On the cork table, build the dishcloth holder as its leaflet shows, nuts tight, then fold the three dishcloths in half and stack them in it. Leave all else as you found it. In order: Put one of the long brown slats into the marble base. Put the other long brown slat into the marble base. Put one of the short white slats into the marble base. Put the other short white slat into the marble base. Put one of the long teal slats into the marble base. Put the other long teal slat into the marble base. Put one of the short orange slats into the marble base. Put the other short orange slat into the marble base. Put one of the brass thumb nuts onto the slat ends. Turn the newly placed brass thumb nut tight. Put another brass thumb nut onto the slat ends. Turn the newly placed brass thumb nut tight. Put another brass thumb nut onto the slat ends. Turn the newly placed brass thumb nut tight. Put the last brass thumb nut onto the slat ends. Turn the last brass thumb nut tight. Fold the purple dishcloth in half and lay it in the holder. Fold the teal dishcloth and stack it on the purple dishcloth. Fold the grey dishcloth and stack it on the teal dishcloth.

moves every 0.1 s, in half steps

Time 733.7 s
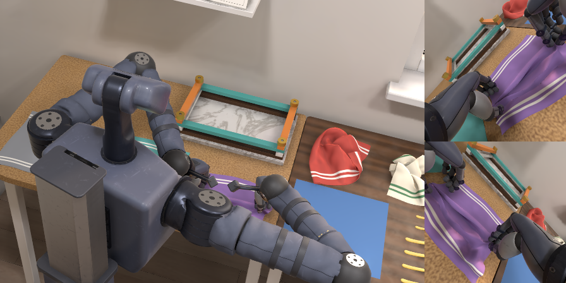C543 R560832538501600502507498600000t514533623i522546624m503544624r487547621l473549609e593773441 L515834552500600502450502413033t515477624i521429625m504429625r488428621l473427609e470764599

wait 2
L500502500
L500504500
L500504500
L500504500
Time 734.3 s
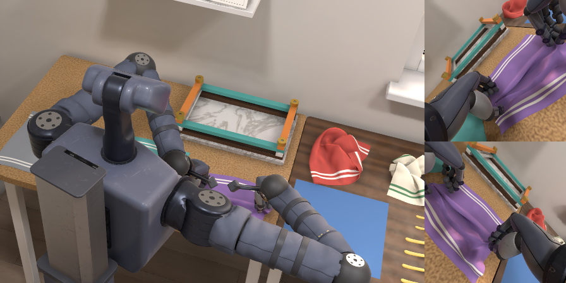C543 R560832538501600502507498600000t514533623i522546624m503544624r487547621l473549609e593773441 L515835552500600502450502413033t515477624i521429625m504429625r488428621l473427609e470765599

L500504500
L499504502
L499504502
Lt500500501
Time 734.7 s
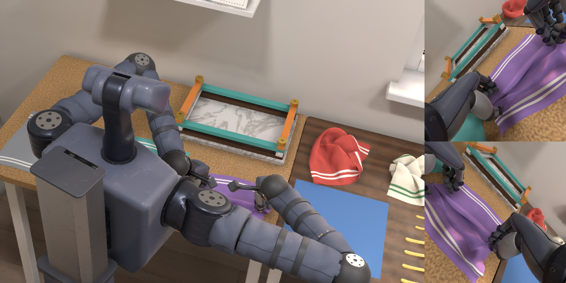C543 R559832538501600502507498600000t514533623i522546624m503544624r487547621l473549609e593773441 L515835552500600502450502413033t515477624i521429625m504429625r488428621l473427609e470765599

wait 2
Lt500502500i500498500m500498500r500498500l500498500
Lt500512500i500490500m500490500r500490500l500492500
Lt500524499i500482500m500482500r500485501l500483500
Lt500536498i500476500m500478501r500480501l500478497
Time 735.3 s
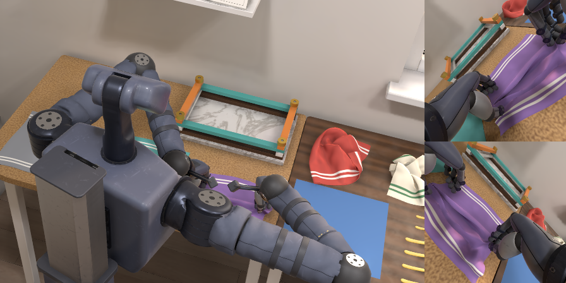C543 R560832538501600502507498600000t514533623i522546624m503544624r487547621l473549609e593773441 L515835552500600502450502413046t515481624i521420626m504420625r488420622l472418610e470765599

Lt501542494i500478500m500476500r500476500l500480494
Lt501537492r500481499l500489495
Lt502522491i500493499m500488499r500489499l500493496
Lt500498501m500491499
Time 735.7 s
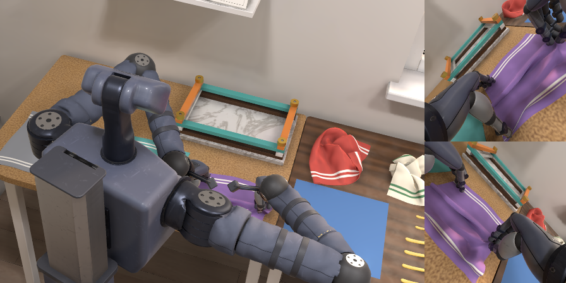C543 R559832538501600502507498600000t514533623i522546624m503544624r487547621l473549609e593773441 L515836552500600502450502413096t516524618i521398625m504399625r488396622l472399604e470765599

Lt499488505l500498499
L500504500t499486507i500499500m501495500l500500501
hold
Lt500492503l499500500
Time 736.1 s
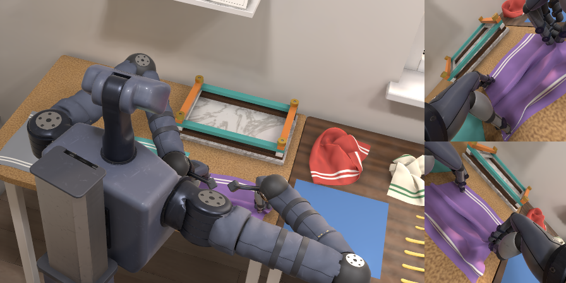C543 R559832538501600502507498600000t514533623i522546624m503544624r487547621l473549609e593773441 L515836552500600502450502413096t515516622i521396625m504392625r488395622l472399604e470765599

Li500501500m500501500r500504500l500501501
Lt500487504i500504501m500504501r500505500
L500504503t500481505i500507502m500506501l500501501
Lt500479505i500506502m500506501
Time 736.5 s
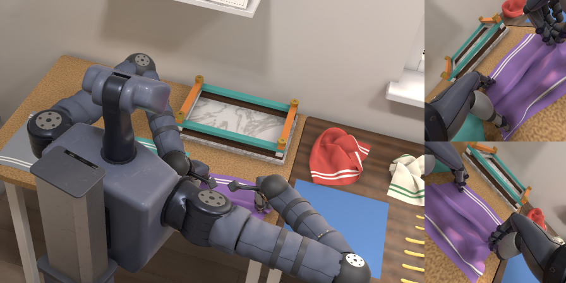C543 R559832538501600502507498600000t514533623i522546624m503544624r487547621l473549609e593773441 L515836552500600502450502413096t515512623i521401626m504394626r488400622l472400605e470765599

Lt500483504i500505501m500505500r500502500l500501501
Lt500489502i500503500r500503500l500502501
L500506503t500494502i500501500
L500504503t500496501i500500499r500502500l500502501
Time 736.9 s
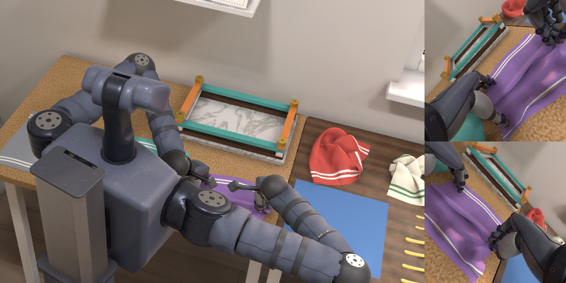C543 R559832538501600502507498600000t514533623i522546624m503544624r487547621l473549609e593773441 L515836552500600501450501413090t515506625i521404627m504399625r488402622l472402606e470765599

Lt500497501r500502500
Lt500498500i500499499
L499502502i500498500
Lt500499500r500501500l500501500
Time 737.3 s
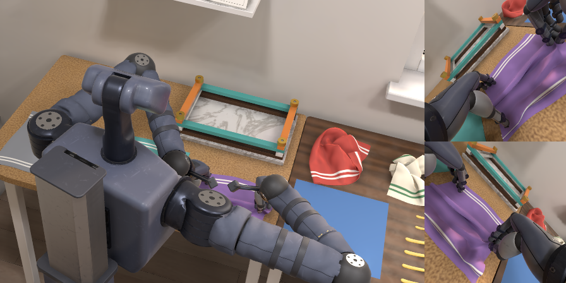C543 R560832538501600502507498600000t514533623i522546624m503544624r487547621l473549609e593773441 L515836552500600501450501413091t515507624i521403626m504399625r488404622l472403606e470765599

L499504502i500499500
hold
hold
Lr500501500
hold
hold
L500502500
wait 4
L499504502
hold
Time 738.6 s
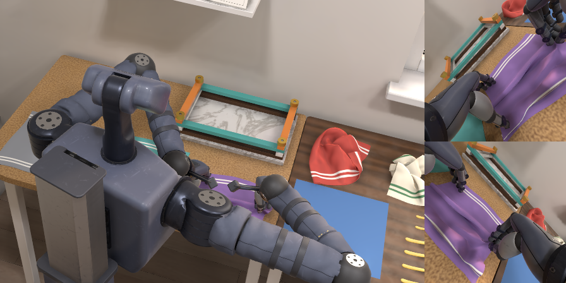C543 R560832538501600502507498600000t514533623i522546624m503544624r487547621l473549609e593773441 L515836552500600502450502413093t515508624i521402626m504399625r488406622l472404606e470765599

hold
L500494500
L500488500
L500484500t500503500i500495500m500497500r500492500l500493497
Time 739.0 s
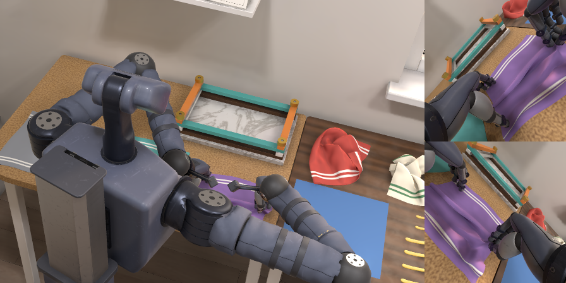C543 R560832538501600502507498600000t514533623i522546624m503544624r487547621l473549609e593773441 L515834552500600502450502413091t515506624i521402626m504399625r488405622l472404606e470765599

L500482500i500495499m500496500
L500480500i500495499m500497500r500492500l500494497
L500482500r500496500
hold
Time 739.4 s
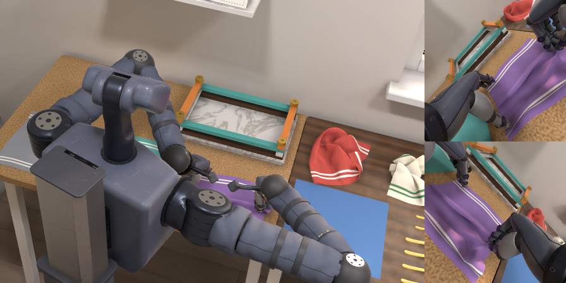C543 R560832538501600502507498600000t514533623i522546624m503544624r487547621l473549609e593773441 L515830552500600502450502413096t515510624i521396625m504396626r488396622l473399604e469763599

hold
L500498500
hold
Lt500493501i500506501m500503500r500503500l500504502
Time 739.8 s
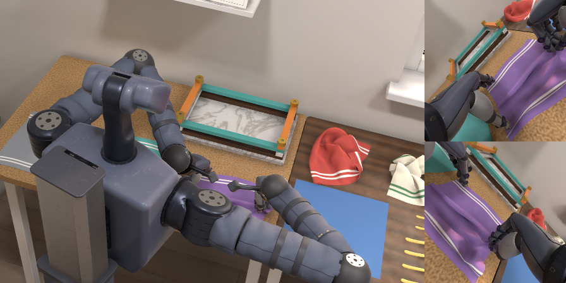C543 R560832538501600502507498600000t514533623i522546624m503544624r487547621l473549609e593773441 L515830552500600502450502413096t515510624i521396625m504396626r488396622l473399604e469762599

L499500502t500485501i500515501m500511500r500511500l500511505
L500500503498500499500m500511500r500511500l500511505
L501498506t500489500i500510500m500511500r500511500l500511503
L502496507t500489500i500510500m500512500r500511500l500512501
